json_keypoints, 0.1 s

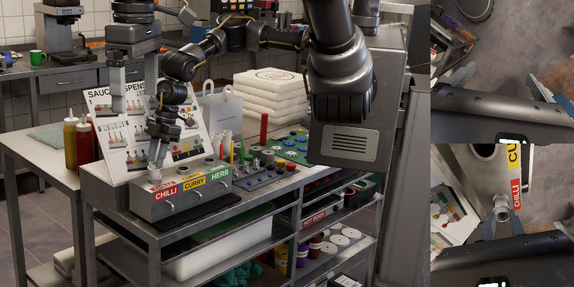R 593 -45 170, 14 25 -96, -87 48 0, 30. L 387 501 523, 0 0 -100, 0 100 0, 110. Base. Camera 23 1252 746, 27 -90 -34, -95 -30 3
{"right": {"points": [575.8, -75.4, 284.4, 614.5, -57.0, 169.6, 570.8, -32.8, 169.6]}, "left": {"points": [386.9, 501.1, 642.9, 386.9, 566.1, 522.8, 386.9, 436.1, 522.9]}, "base": [0.0, 0.0, 0.000]}

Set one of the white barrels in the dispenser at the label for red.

{"right": {"points": [575.9, -75.5, 259.2, 612.1, -55.5, 144.4, 573.5, -34.1, 144.4]}, "left": {"points": [386.7, 501.0, 642.9, 386.8, 566.0, 522.9, 386.6, 436.0, 522.9]}}
